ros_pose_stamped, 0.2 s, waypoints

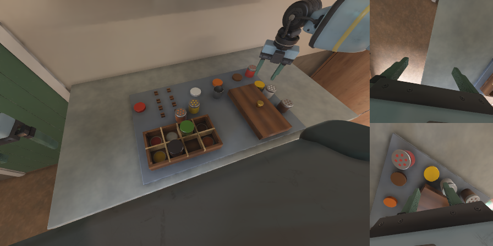R 541 -501 89, -2 1 -100, -71 -71 0, 58. L 455 337 119, -1 0 -100, 0 -100 0, 110. Base. Head -19 58. Camera 203 -22 457, 50 -17 -85, -32 -95 0
right_pose: {position: {x: 0.5408, y: -0.5008, z: 0.0888}, orientation: {x: -0.923, y: 0.384, z: 0.009, w: 0.001}}
right_gripper: {position: 0.0579}
left_pose: {position: {x: 0.4547, y: 0.3368, z: 0.1191}, orientation: {x: 1.000, y: 0.000, z: -0.004, w: 0.001}}
left_gripper: {position: 0.1100}
base: {forward: 0.0000, left: 0.0000, turn_left: 0.000}
head: {pan: -0.330, tilt: 1.015}

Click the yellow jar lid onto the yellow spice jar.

right_pose: {position: {x: 0.5472, y: -0.5157, z: 0.0798}, orientation: {x: -0.921, y: 0.389, z: 0.004, w: -0.001}}
left_pose: {position: {x: 0.4549, y: 0.3371, z: 0.1189}, orientation: {x: 1.000, y: 0.000, z: -0.004, w: 0.000}}
base: {forward: -0.0001, left: -0.0002, turn_left: 0.000}
